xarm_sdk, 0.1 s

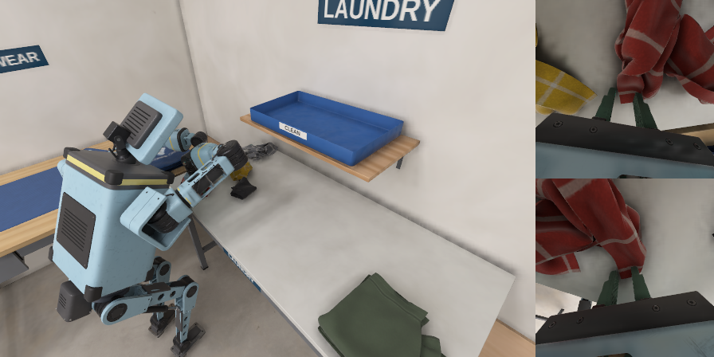R 402 -46 19, 2 -3 -100, 42 -91 3, 24. L 545 72 20, -4 2 -100, -80 60 4, 32. Base. Camera -232 -961 860, 64 49 -59, 57 -82 -6
right.set_servo_cartesian([401.6, -46.2, 18.8, 178.2, -0.4, 24.7])
right.set_gripper_position(182)
left.set_servo_cartesian([544.8, 72.3, 20.3, 177.6, -0.5, -127.1])
left.set_gripper_position(244)
base.move(0.0, 0.0, 0.0)

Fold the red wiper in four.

right.set_servo_cartesian([401.5, -46.2, 19.2, 178.2, -0.4, 24.4])
left.set_servo_cartesian([544.5, 72.0, 20.8, 177.6, -0.5, -127.1])
left.set_gripper_position(209)
